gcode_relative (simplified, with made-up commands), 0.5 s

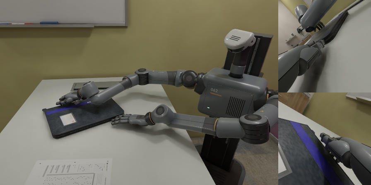R 560 -733 746, 5 -27 -96, 18 -94 28, 0, tips 67 95 79, 27 81 104, 6 85 111, -16 79 106. L 465 -351 715, 14 -30 -94, -34 88 -33, 28, tips 58 -103 74, 33 -143 96, 6 -153 101, -22 -144 97. Camera 1057 141 1349, -71 -53 -47, -61 79 2

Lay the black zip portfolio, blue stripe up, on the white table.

T1 G91 G1 X54.7 Y55.4 Z-1.3 A-1.2 B0.1 C-0.8 S0.0
T2 G91 G1 X-23.9 Y22.3 Z-0.1 A-0.2 B-0.1 C2.1 S27.8
